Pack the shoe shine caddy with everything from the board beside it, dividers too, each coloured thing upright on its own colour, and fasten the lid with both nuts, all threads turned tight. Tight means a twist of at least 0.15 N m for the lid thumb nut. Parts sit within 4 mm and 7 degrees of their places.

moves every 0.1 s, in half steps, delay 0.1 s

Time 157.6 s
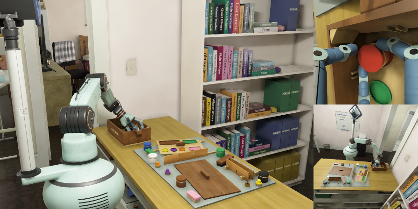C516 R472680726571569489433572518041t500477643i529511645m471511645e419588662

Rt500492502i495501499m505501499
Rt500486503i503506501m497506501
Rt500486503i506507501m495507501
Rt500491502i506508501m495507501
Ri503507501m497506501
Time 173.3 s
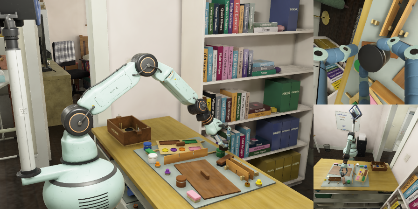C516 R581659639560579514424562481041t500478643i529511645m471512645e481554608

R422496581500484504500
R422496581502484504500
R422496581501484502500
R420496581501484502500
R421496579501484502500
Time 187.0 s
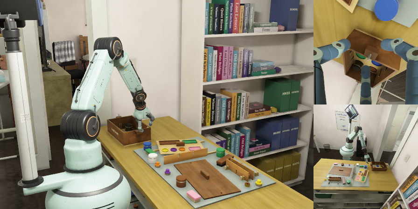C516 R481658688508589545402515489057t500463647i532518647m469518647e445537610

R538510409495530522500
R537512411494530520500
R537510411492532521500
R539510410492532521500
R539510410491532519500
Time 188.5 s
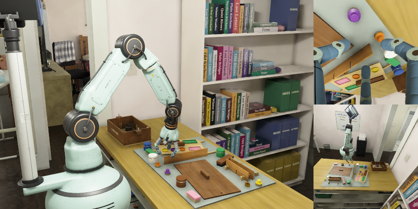C516 R513666611488596523439474575057t500463647i532518647m469518647e472534583

R540510412484534514500
R540508412486534513500
R538510413486532513500
R533512422485528511500
R523526444490520507500
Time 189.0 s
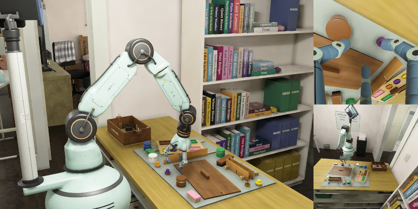C516 R522668589482597516466478591057t500463647i532518647m469518647e482539574

R514536468493512503500
R506526489496506502500
R502510499
hold
hold
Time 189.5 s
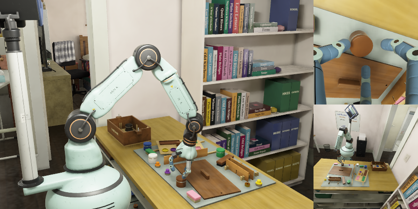C516 R525674583480597514474481595057t500463647i532518647m469518647e487543572

R503514501
R503528501
R501534502
R501534502
R500532500
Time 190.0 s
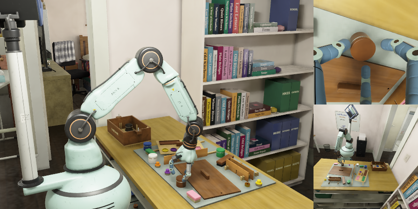C516 R525680584480597514474481595057t500463647i532518647m469518647e490547573

R500528500
R500516500
hold
hold
Rt500505500i495497500m505497500
hold
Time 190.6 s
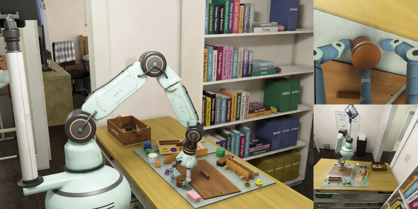C516 R525684584481597514474481595057t500463647i531518647m469518647e492549573

Rt500505500i495497500m505497500
Rt500505500i495497500m505497500
Rt500505500i495497500m505497500
Rt500501499i498499499m502499499
Rt500505498i492495497m508495497
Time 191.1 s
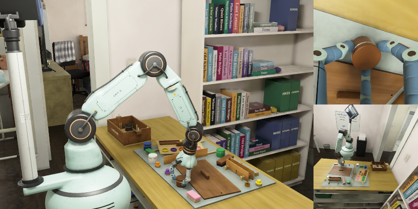C516 R525684584481597514474481595045t500470647i526515648m474515648e492549573

Rt500510496i486492494m514492494
Rt500514495i482490492m518490492
Rt500514495
Ri484490493m516491493
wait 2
R497472503
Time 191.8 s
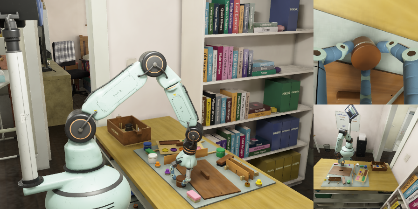C516 R525684584481597514474481595042t500470646i525514646m476514646e492549573

R492444512
R478438538500502500500
R465450564501504502500
R455468581501504502500
R452480589501506502500
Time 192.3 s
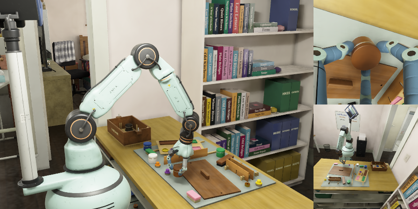C516 R520672593481597514476481595042t500470646i525514646m476514646e481540579

R449486593501506502500
R450488590503504501500
R449488593503506501500
R450488590503506501500
R448486591503506501500
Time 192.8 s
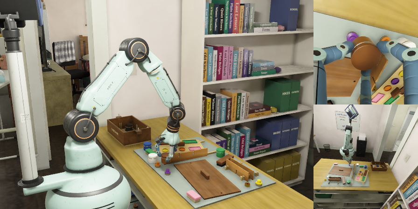C516 R505668621481597516481480596042t500470646i525514646m476514646e470537591

R449486593501506502500
R449486593501506502500
R451488592503506501500
R451488592503506501500
R451488592503506501500
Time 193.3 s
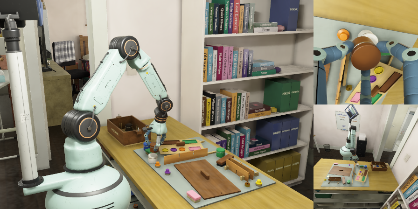C516 R491665646481597518487480597042t500470646i525514646m476514646e460537602

R450488590503504501500
R450488590501504502500
R450488590501506502500
R450488590503506501500
R450486590503506501500
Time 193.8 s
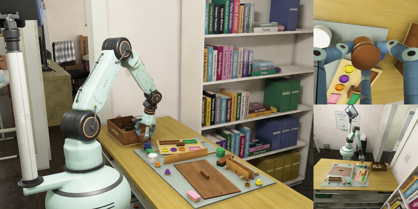C516 R478662669481596519492479598042t500470646i525514646m476514646e451540611

R449486593503506501500
R451488592503506501500
R450488590503506501500
R448488591503504501500
R450488590503504501500
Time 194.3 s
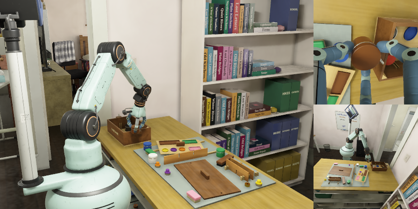C516 R464658694482596521497478598042t500470646i525514646m476514646e444546621

R451488592503506503500
R450488594503506503500
R451488592501506502500
R448488591501506502500
R451488587503506501500
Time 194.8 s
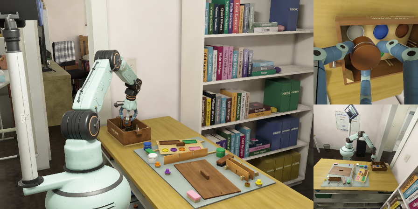C516 R450655719481596522502478597042t500470646i525514646m476514646e438559632

R455488581
R463490569503504501500
R473494552503504501500
R484496529
hold
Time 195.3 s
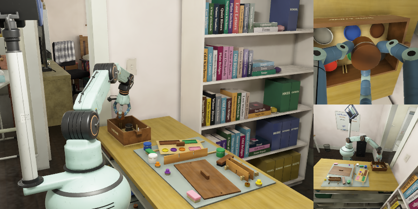C516 R440653737482595524506477597042t500470646i525514646m476514646e435573640

hold
hold
hold
hold
B504500500
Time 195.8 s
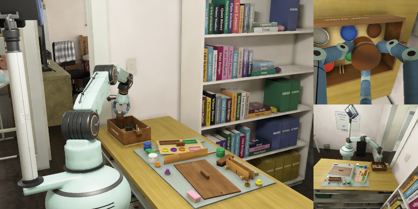C516 R440653738481595524506476597042t500470646i525514646m476514646e435573639

B516500500
B531499501
B541499502
B540499501
B529499501
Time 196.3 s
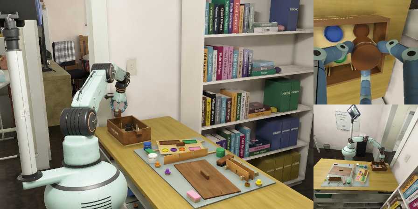C516 R433653753481595524506477597042t500470646i525514646m476514646e428573654

hold
hold
hold
Ri484490493m515490493
hold
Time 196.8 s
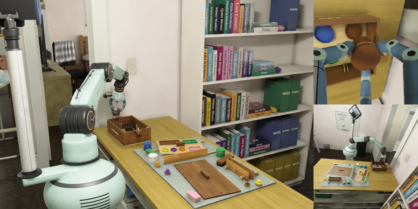C516 R432652754481595524506476597042t500470646i525514646m476514646e427573656

hold
hold
hold
hold
R502504499
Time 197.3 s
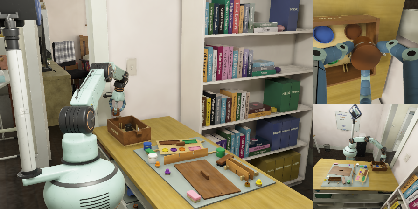C516 R432653755481595524506476597042t500470646i525514646m476514646e427573656

R511526500501500497500
R517548499502500495500
R511564500
R503568501503502497500
R495568502
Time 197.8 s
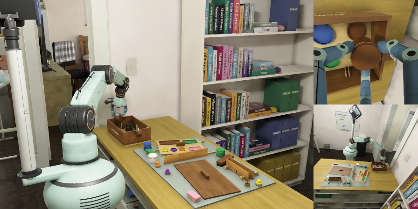C516 R434666755484595526506475597042t500470646i525514646m476514646e428578658

R491564504
R491558504
R492548501
R494528501
hold
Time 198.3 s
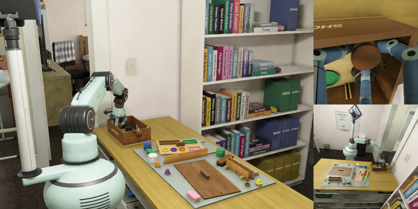C516 R432680755485595526506475597042t500470646i525514646m476514646e427586661

hold
hold
R500500500
R500502500496500500500
R499504498493500499500
R500508500
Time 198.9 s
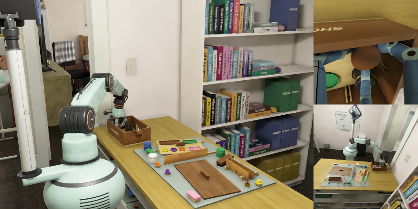C516 R432680755485596523506477597042t500470646i525514646m476514646e427588661

R500510500
R500510500
R500508500i485489493m515491494
hold
hold
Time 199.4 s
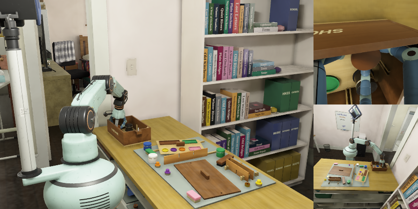C516 R432683755485596523506477597042t500470646i525513646m476514646e427590661

hold
R500500500t500507498i492495497m507495497
Rt500501500i499500500m500499500
Rt500498500i502501500m498501500
Rt500497500i502501500m498502500
hold
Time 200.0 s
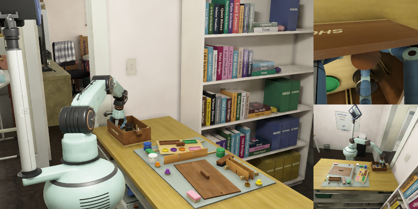C516 R432683755485596523506477597047t500467647i527515647m474515646e427590661

hold
Rt500501500
hold
hold
R508472494500498500500
R517444484499494498500t500497500i504502500m496502500
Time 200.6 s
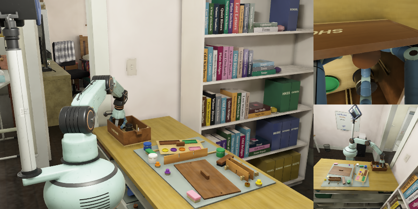C516 R432682755485596523505478597048t500467647i528515647m473516646e427588661

R530436460498486496500t500496500i504503500m495502500
R540448436496476495500
R545462423495470494500
R546474416494466492500m499501500
R546482416492464492500
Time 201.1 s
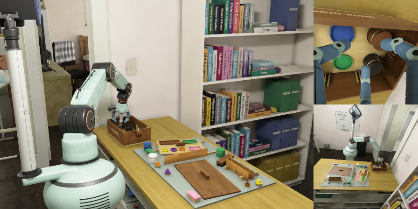C516 R443668738486597518482480596057t500464647i532518647m468518646e431567653

R547484414492464492500
R547484414493464494500
R547482414491464495500
R547482414491464495500
R547484414492464497500
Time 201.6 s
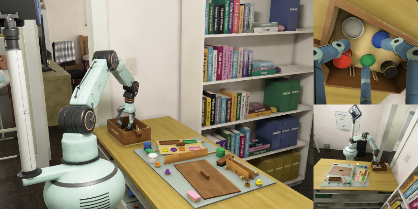C516 R456663715487599508450487586057t500463647i532518647m468518646e436553644

R547484414492464497500
R546484416492464497500
R546482416493464499500
R546482416493464499500
R546484416491464500500
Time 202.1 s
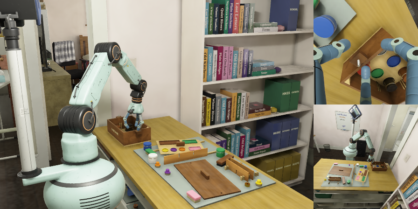C516 R467659693488599499427492567057t500463647i532518647m468518646e441543634

R546484416491464500500
R546482416492466501500
R545482414492466501500
R545484414492464501500
R544486417493464503500
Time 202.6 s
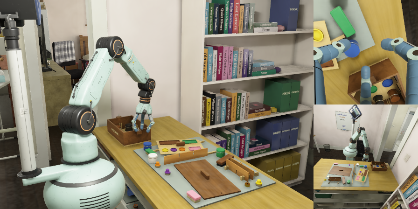C516 R481654667489599488407495536057t500463647i532518647m468518646e445537624

R545498419493466503500
R544510421493468503500
R535530436493474503500
R525546454495480502500
R517560470496486502500
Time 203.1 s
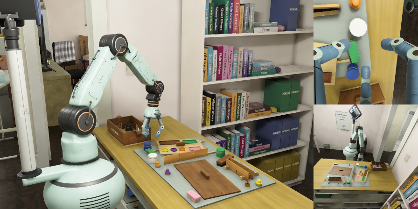C516 R491659648490597479401492511057t500463647i532518647m468518646e451537620

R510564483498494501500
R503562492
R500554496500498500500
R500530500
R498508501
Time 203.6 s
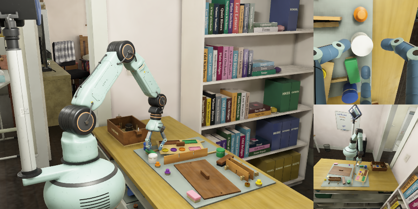C516 R492674646490597478401491507057t500463647i532518647m468518646e457545625

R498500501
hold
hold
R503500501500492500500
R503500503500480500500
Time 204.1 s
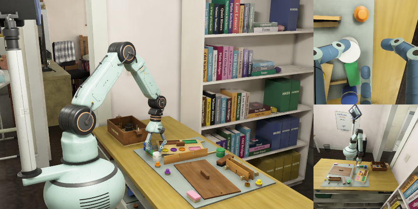C516 R493674646491597478400492505057t500463647i532518647m468518646e457545625

R504500505502472499500
R505500506502470499500
R505500506500468500500
R505500506499466498500
R505500506499466498500
